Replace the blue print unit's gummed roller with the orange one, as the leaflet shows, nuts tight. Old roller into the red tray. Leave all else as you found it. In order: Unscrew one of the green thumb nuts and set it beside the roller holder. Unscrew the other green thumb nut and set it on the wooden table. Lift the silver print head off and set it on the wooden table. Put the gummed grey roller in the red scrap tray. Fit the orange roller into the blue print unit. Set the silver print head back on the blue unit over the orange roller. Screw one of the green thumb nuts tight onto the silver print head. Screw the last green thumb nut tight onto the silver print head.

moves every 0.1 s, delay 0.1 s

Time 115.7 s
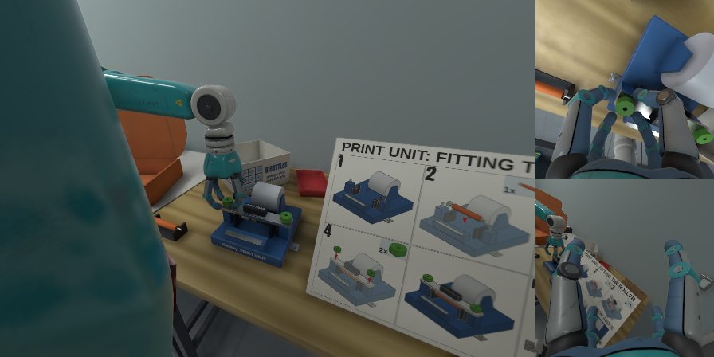C527 R600476249479507598592536517126t500427623i572500623m500572623r428500623e593520145 L478560344500600500574500568037t500525623i525500623m500474623r475500623e407494342 E554527

L500499499500556500500
L500499499500556500500
L500499500500556500500
L500499500500556500500
L499499500500556501500
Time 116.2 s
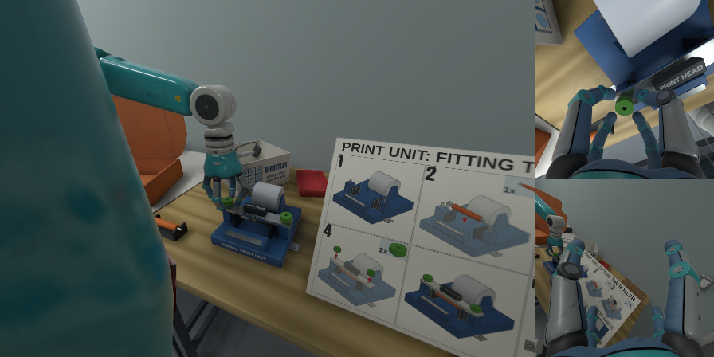C527 R600476249479507598592536517126t500427623i572500623m500572623r428500623e593520145 L478560343500600500592500461037t500525623i525500623m500474623r475500623e409484346 E554527

L499498500500556500500
L500498500500556500500
L500499499500556500500
L500499500501557500500
L500499500501557500500
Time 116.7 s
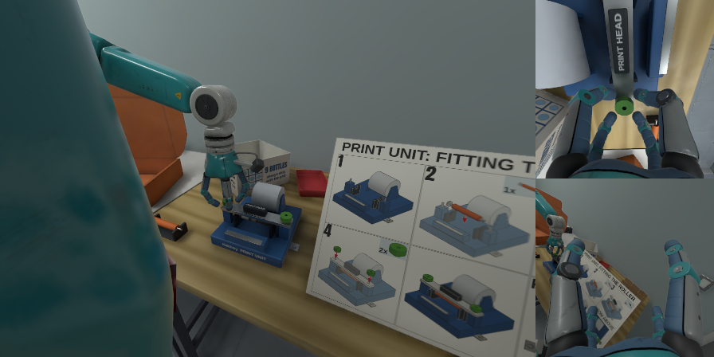C527 R600476249479507598592536517126t500427623i572500623m500572623r428500623e593520145 L478560343500600500513500401037t500525623i525500623m500474623r475500623e411479348 E554527

L499499500500556501500
L499499500500556501500t500495500i496500500m500507500r505500500
L500499500500556500500m500509500
L500499499500544500500t500495500i495500500m500504500r505500500
L499499499500521500500t500495500i495500500m500504500r505500500
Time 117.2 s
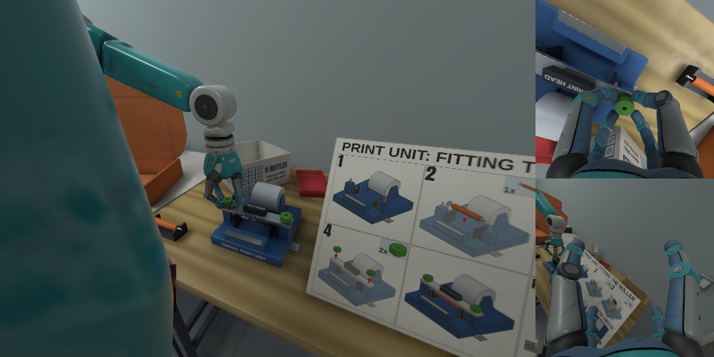C527 R600476249479507598592536517126t500427623i572500623m500572623r428500623e593520145 L478560344500600500429500429027t500521623i522500623m500480623r479500623e412476349 E554527

L500498500500506500500i495500500m500503500r504500500
Lt500492497i489500496m500511496r511500496
Lt500485492i479500488m500522488r521500488
L500499500500487500500t500484491i478500487m500523487r522500487
L499498500500465500500t500487493i482500490m500519490r518500490
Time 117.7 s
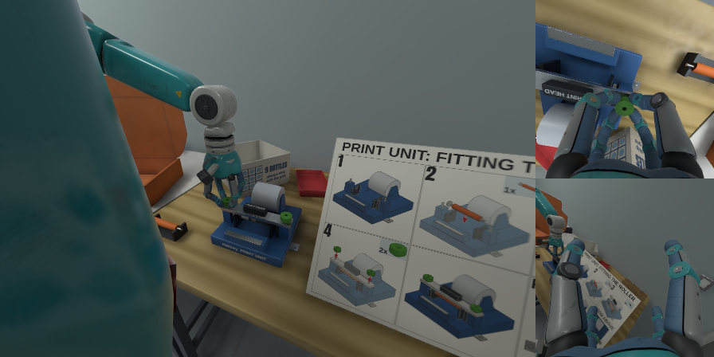C527 R600476249479507598592536517126t500427623i572500623m500572623r428500623e593520145 L478560343500600500427500432019t500516623i517500622m500483622r484500622e412476349 E554527

L499498500500450499500t500488494i484500491m500517491r516500491
L500498500500444499500t500489494i484500492e497509497
L500498500500444500500r516500492
L499498500500444500500i485500492
L499498500500444500500
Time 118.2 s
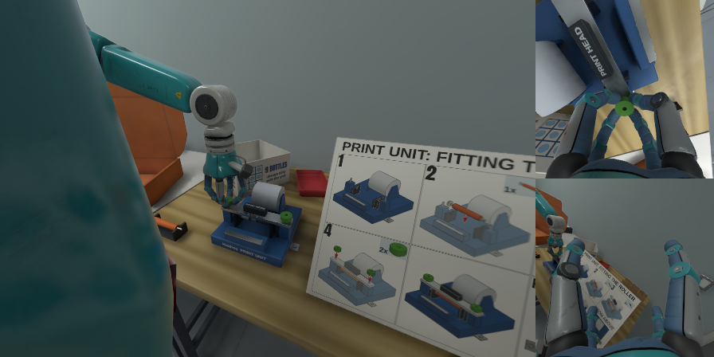C527 R600476249479507598592536517126t500427623i572500623m500572623r428500623e594520145 L478560343500600500505500400020t500517623i517500622m500483622r484500622e411479348 E554527

L500498500500443500500t500488493i483500491r516500491
L499498500500444499500
L499498500500444499500t500487493m500518490r517500490
L499498500500443500500t500486492i481500489m500520488r519500489
L499498500500444500500t500484492i479500488m500522487r521500488
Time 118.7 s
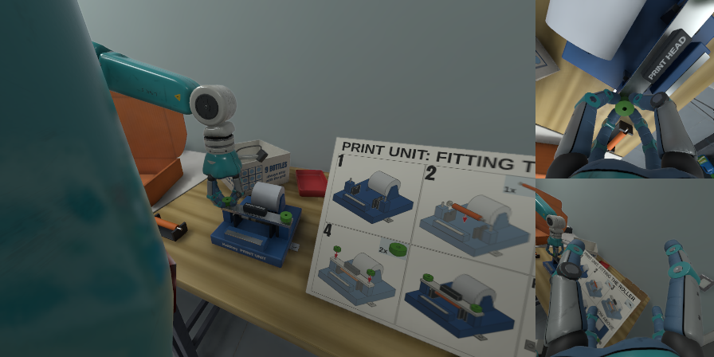C527 R600476249479507598592536517126t500427623i572500623m500572623r428500623e593520145 L478560343500600500593500464020t500517622i517500622m500484622r484500622e409484346 E554527

L499498500500444500500t500484491i479501487
L499498500500443500500i478501487m500522487r522501487e496516494
L499498500500443500500i479501487r521501487
L499498500500444500500i479501488r521501487
L499498500500444500500
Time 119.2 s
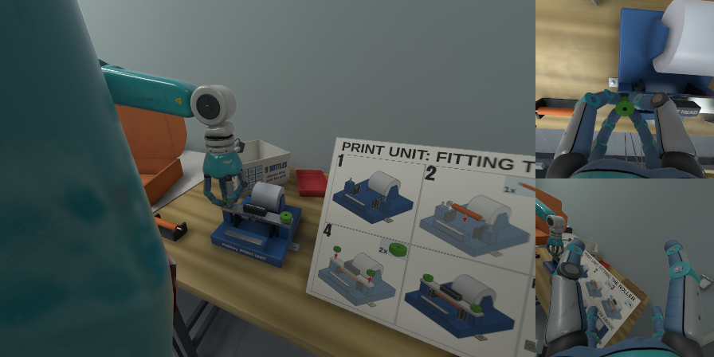C527 R600476249479507598592536517126t500427623i572500623m500572623r428500623e593520145 L478560343500600499578500562019t500516622i516500622m500484622r484500622e407492343 E554527

L499498500500444500500
L499498500500444500500i479501488r522501487
L499498500500444500500
L499498500500444500500
L499498500500444500500
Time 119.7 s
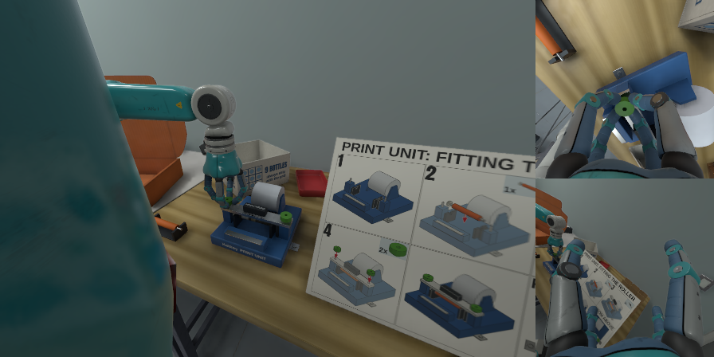C527 R600476249479507598592536517126t500427623i572500623m500572623r428500623e593520145 L478560343500600499486501599019t500516622i516500622m500484622r484500622e406502339 E554527

L498498500500443500500t500484491i479501487m500523486r522501486
L498498500500443500500
L499498500500444500500t500492496i489501494m500513494r512501494e503526485
L499498500500444500500t500501500i499500500m500501500r500500501
Lt500502500i501500500m500499500r499500500
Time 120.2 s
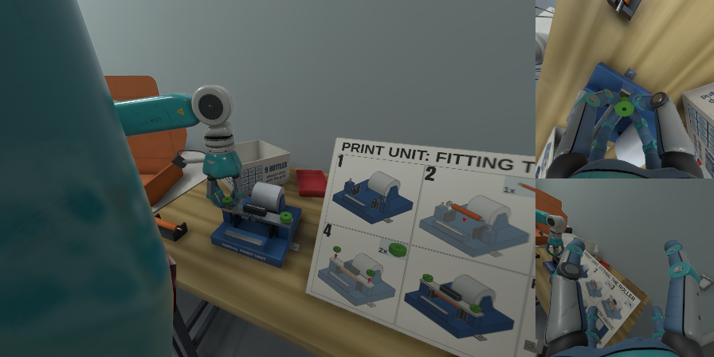C527 R600476249479507598592536517126t500427623i572500623m500572623r428500623e593520145 L478560343500600499412500548020t500516622i517500622m500483623r484500622e406512333 E554527

L499498499501512500500t500503500i502500500m500498500r497500500
L499499499501545500500t500503499i503500499m500497499r497500499
L499499499500556501500t500505500i505500500m500495499r494500500
L500499499500556501500t500505501i505500501m500494500
L501498500500556500500t500504501i504500501m500496501r496500501
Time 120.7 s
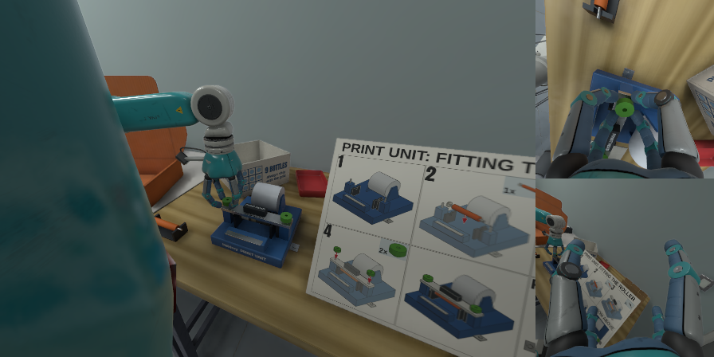C527 R600477249479507598592536517126t500427623i572500623m500572623r428500623e593520145 L478560343500600500450500586033t500523622i523500622m500477622r477500623e406506336 E554527

L500499500500556500500
L500499500500556500500i502500500
L500499499500556500500t500501500r499500500
L500498499500556500500
L500498499500556500500
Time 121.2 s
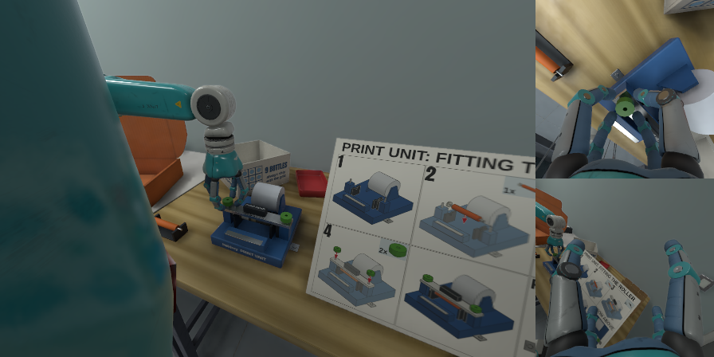C527 R600477249479507598592536517126t500427623i572500623m500572623r428500623e593520145 L478560343500600500540500592037t500525623i525500623m500475623r475500623e406497341 E554527

L500499500500556500500
L499499500500557500500
L499499500500556500500
L500498500500556500500
L500499500500556501500
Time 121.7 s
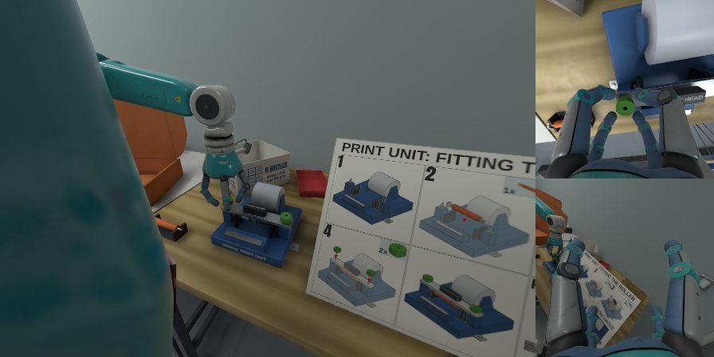C527 R600476249479507598592536517126t500427623i572500623m500572623r428500623e593520145 L478560344500600500600500502037t500525623i525500623m500475623r475500623e408486345 E554527

L500499499501556500500
L499499500500556500500
L500498500500556500500
L500499500500556500500
L500499499500557500500
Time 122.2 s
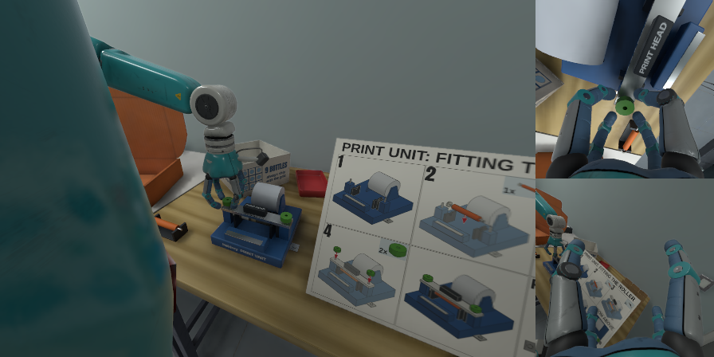C527 R600476249479507598592536517126t500427623i572500623m500572623r428500623e593520145 L478560343500600500561500421037t500525623i526500623m500475623r475500623e410481347 E554527

L499499500500557500500
L500499500500556500500
L499499500501556500500
L500498500501556500500t500496500i496500500m500505500r505500500
L499499499500556501500
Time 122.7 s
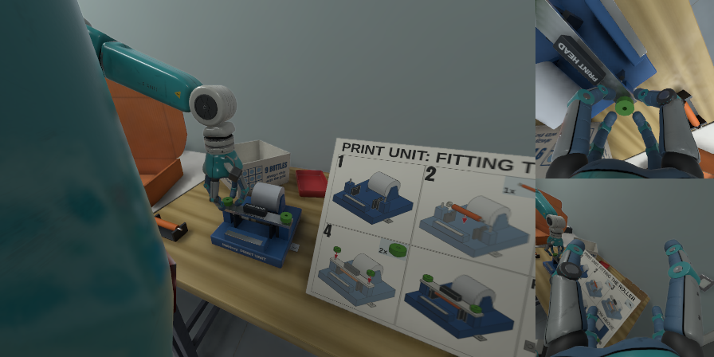C527 R600476249479507598592536517126t500427623i572500623m500572623r428500623e593520145 L478560344500600500453500412036t500525623i525500623m500475623r476500623e412476348 E554527

L500499499500544501500t500495500i496500500m500505500r505500500
L500499500500521500500t500496500i496500500m500506500r505500500
L500498500500506500500t500496500i496500500r504500500
Lt500497500i496500500r503500500
Lt500495498i493500497m500508496r508500496
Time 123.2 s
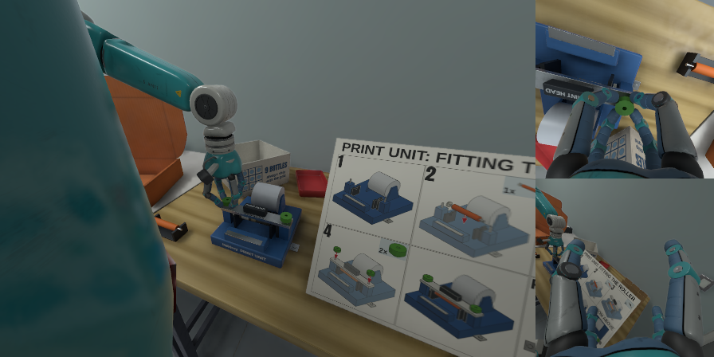C527 R600476249479507598592536517126t500427623i572500623m500572623r428500623e593520145 L478560343500600500422500438023t500518623i519500623m500482624r482500624e412476349 E554527

L499499500500489500500t500490494i485500492m500517490r517500491
L499499500500471499500t500487492i482500489m500521487r521500488
L499498499500458499500t500488494i483500491m500519490r518500490
L499497499500454500500t500487493i481500489m500521488r521500488
L500497499500454500500t500485492i479500488m500524486r523500486e497508498
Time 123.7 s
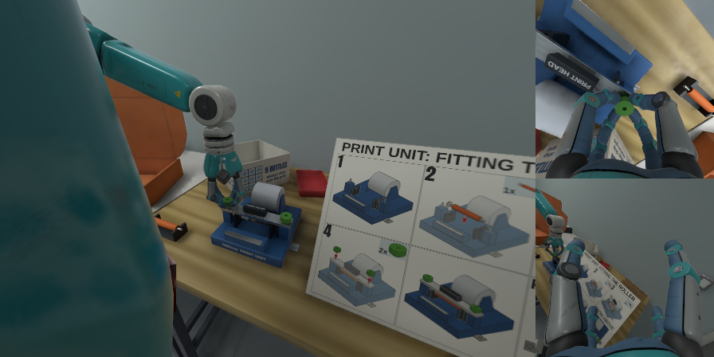C527 R600476249479507598592536517126t500427623i572500623m500572623r428500623e593520145 L478560343500600500465500406020t500516622i517500622m500483622r484500622e411477348 E554527

L500497500500453500500t500483490i476500485m500527483r526500483
L499496500500453499500t500482490i475500484m500528482r527500482
L500496500500453499500m500527482
L500496499500454500500t500481489i474500483m500528481
L500495500500454500500t500480487i472500481m500530479r529500479
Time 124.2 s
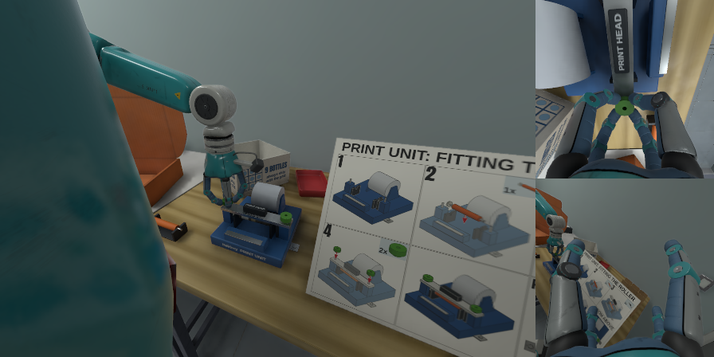C527 R600476249479507598592536517126t500427623i572500623m500572623r428500623e593520145 L478560343500600500549500413019t500516622i517500622m500484622r484500622e410481347 E554527

L500496500500464500500t500480488m500529480r529500480
L500496500500481500500i473500482r528500480
Lt500481488
hold
hold
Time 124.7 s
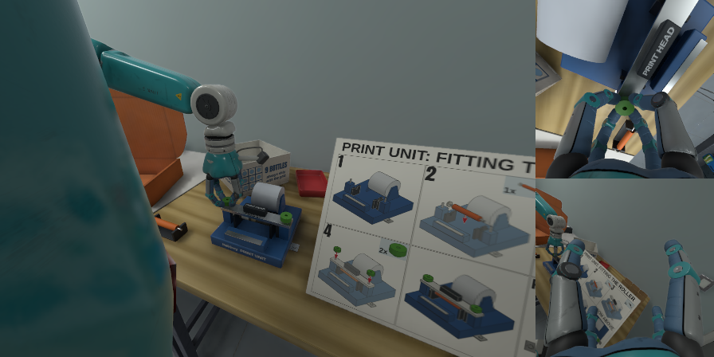C527 R600476249479507598592536517126t500427623i572500623m500572623r428500623e593520145 L478560343499600499575500434019t500516622i516500621m500484622r484500622e410482347 E554527

L499495500501478499500
L499495500501454499500
L500495500500444500500
L499495500500443500500
L499496500500443500500
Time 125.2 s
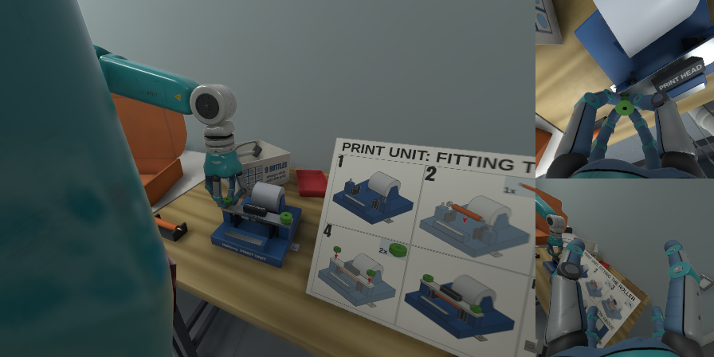C527 R600476249479507598592536517126t500427623i572500623m500572623r428500623e593520145 L478560343500600500600500501019t500516622i516500621m500484622r484500622e408486345 E554527

L499496500500444500500
L499495500500444500500e496515494
L499496500500444500500
L499496500501444500500
L499495500501447500500
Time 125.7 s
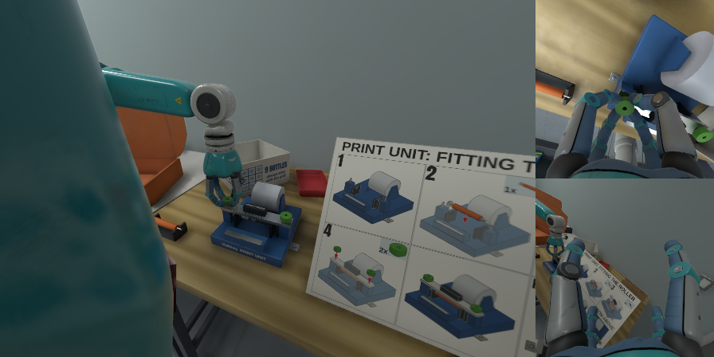C527 R600476249479507598592536517126t500427623i572500623m500572623r428500623e593520145 L478559343500600500549500587019t500516622i516500621m500484622r484500622e406494342 E554527

L499496500500467500500
L499496500500488500500
L499499499500498500500
L499499500t500480487m500530479r529500479
hold
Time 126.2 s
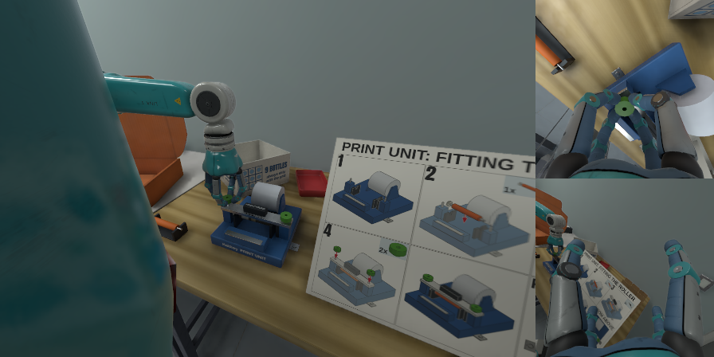C527 R600476249479507598592536517126t500427623i572500623m500572623r428500623e593520145 L478559343500600500522500598019t500516622i516500621m500484622r484500622e406496341 E554527

L499498500
L499491500i472500481r530500479
L497483500500501500500
L491483502500506500500
L485488505500512500500
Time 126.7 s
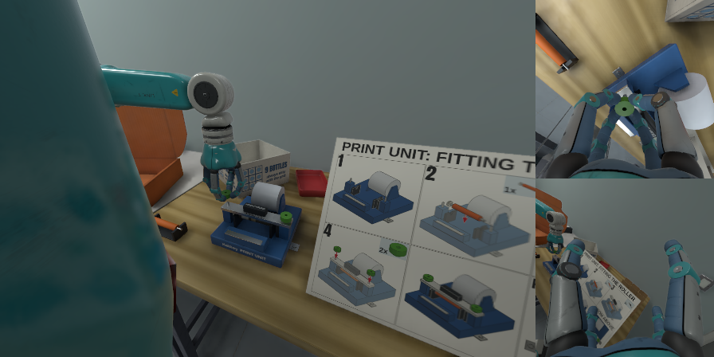C527 R600476249479507598592536517126t500427623i572500623m500572623r428500623e593520145 L476554344500600500525500597019t500516621i516500621m500484622r484500622e404491341 E554527

L479495508500516500500
L476501510500517500500
L475504510500518500500
L475505510500519500500
L475506510500519501500
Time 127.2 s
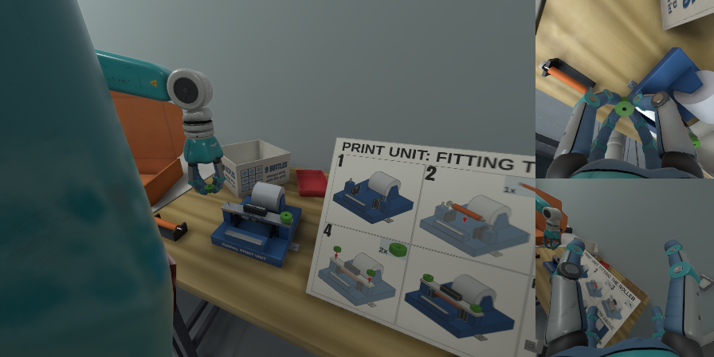C527 R600476249479507598592536517126t500427623i572500623m500572623r428500623e593520145 L464554349500600500554500584019t500516621i516500621m500484622r484500622e395481336 E554527

L475508511501518501500
L475511511501518500500
L475513510500518500500
L475517510500518500500
L477520509500517500500
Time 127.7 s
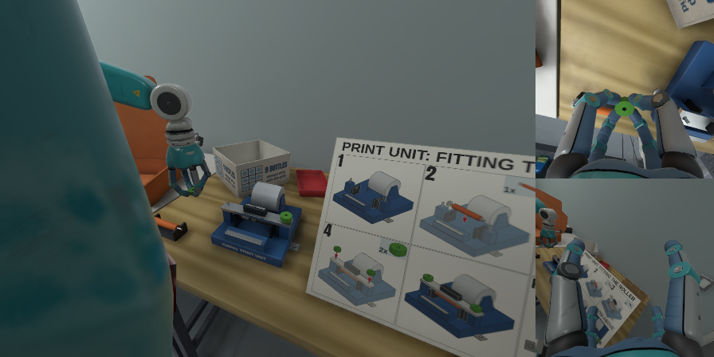C527 R600476249479507598592536517126t500427623i572500623m500572623r428500623e593520145 L451561355500600500579500561019t500516621i516500621m500484622r484500622e389479330 E554527

L482525507500514500500
L489527504500509500500
L495527502
L499524501
L500519500
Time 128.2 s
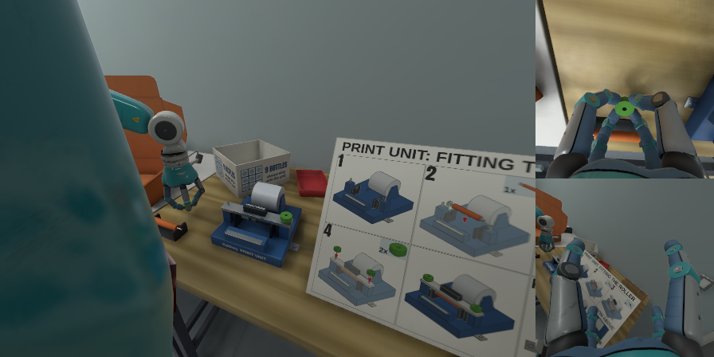C527 R600476249479507598592536517126t500427623i572500623m500572623r428500623e593520145 L445576357500600500587500549019t500516621i516500621m500484622r484500622e389486329 E554527

L500513500
L500506499
hold
Li471500480m500531477r530500478
hold
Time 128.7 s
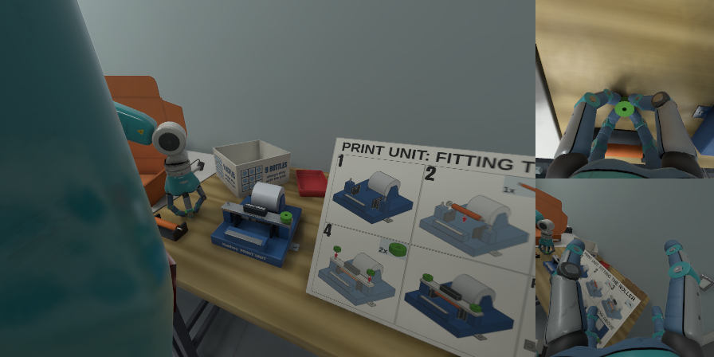C527 R600476249479507598592536517126t500427623i572500623m500572623r428500623e593520145 L446579357500600500587500549019t500516621i517500622m500484622r484500622e390488329 E554527

Lt500484491i477500486m500525484r524500485
Lt500494497i491500496m500509496r509500496
L499500500t500501500i501500500m500499500r499500500
Lt500502500i502500500m500498500r498500500
Lt500502500r498500500
Li501500500m500499500
Lt500504500i504500500m500496500r496500500
Lt500508501i508500501m500489501r490500501
L500496500m500487501
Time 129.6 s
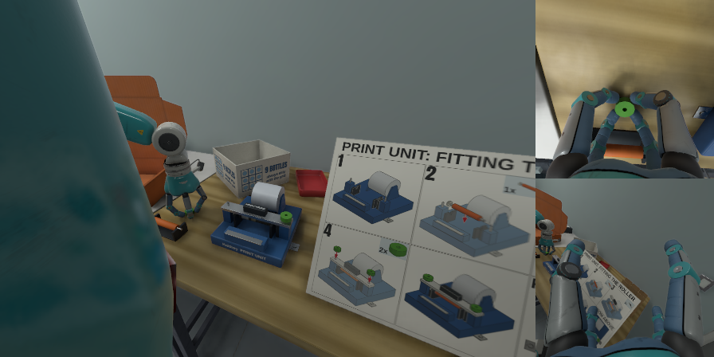C527 R600476249479507598592536517126t500427623i572500623m500572623r428500623e593520145 L445579357500600500587500549028t500521622i521500622m500480622r480500622e390489329 E554527

L500488499t500505501i506500501m500488501r492500501
L500479499m500495500
L502471499500501500500m500501500r499500500
L505465498500502500500t500501500
L517465492500505500500
